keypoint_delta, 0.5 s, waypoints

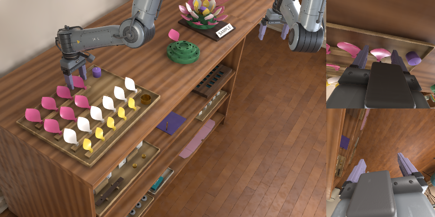R 536 895 1447, 0 100 0, 99 0 14, 94. L -295 1032 1236, 8 100 -5, 54 0 84, 67. Base. Camera 1071, 4 69 73, 100 -6 0

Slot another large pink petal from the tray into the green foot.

R500500500 L500504500489501483511501517 B500500500
